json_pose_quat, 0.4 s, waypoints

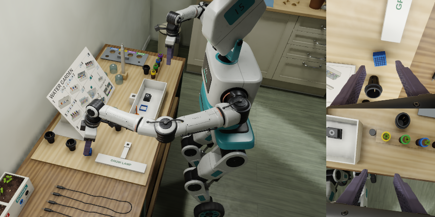R 291 -322 190, 0 0 -100, -25 -97 0, 60. L 694 224 73, 26 2 -97, -6 100 0, 68. Base. Camera 425 1026 1148, -6 -70 -71, -100 3 6
{"right": {"position": [0.291, -0.322, 0.190], "rotation": [0.001, 0.992, -0.125, -0.001], "gripper": 0.060}, "left": {"position": [0.694, 0.224, 0.073], "rotation": [0.130, -0.028, 0.991, 0.005], "gripper": 0.068}, "base": [0.000, 0.000, 0.000]}

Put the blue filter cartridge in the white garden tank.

{"right": {"position": [0.290, -0.322, 0.190]}, "left": {"position": [0.692, 0.223, 0.041], "rotation": [0.130, -0.019, 0.991, 0.003]}}
